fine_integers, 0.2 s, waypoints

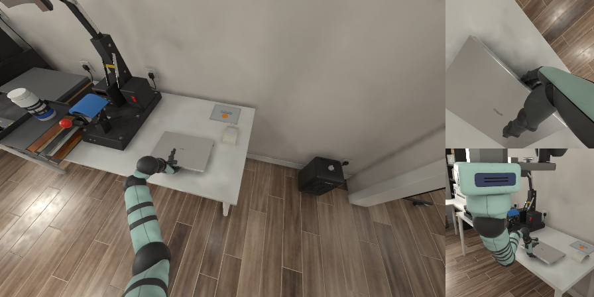R 474 440 66, 83 36 -43, -40 -18 -90, 96, tips 15 -4 125, 26 110 122, 5 106 125, -16 107 121, -39 100 104. Base. Head 29 57. Camera 261 33 766, 47 26 -84, 48 -88 0
47355,44002,6562,-17562,11496,-7258,9600,1504,-438,12456,2639,10966,12200,500,10617,12506,-1615,10664,12139,-3929,10004,10426,0,0,0,5024,10015

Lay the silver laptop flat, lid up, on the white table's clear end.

46022,43682,6552,-17599,11497,-7251,9553,1507,-1213,12258,2539,10063,12497,500,10568,12533,-1634,10674,12142,-3999,10209,10297,-4,14,1,5021,10015
